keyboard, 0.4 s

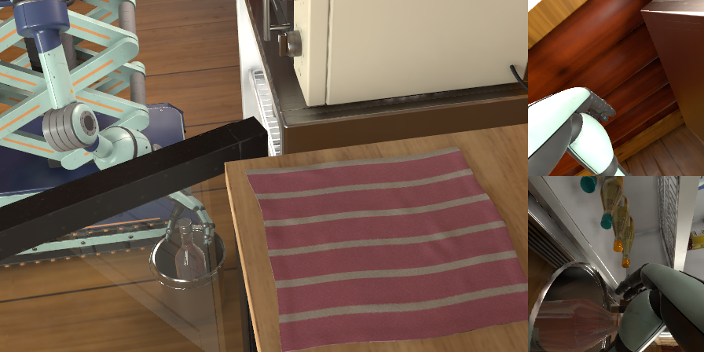R -224 1375 1269, -7 75 -65, 97 -11 -23, 92, tips 15 -7 124, 21 100 125, 4 101 125, -13 101 122. L 20 762 1732, 0 100 0, -99 0 -16, 96, tips 15 12 123, 21 -106 124, 4 -106 125, -13 -107 122. Camera 1606, -2 68 74, 100 3 0

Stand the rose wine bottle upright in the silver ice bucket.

R> d2 r79 w16
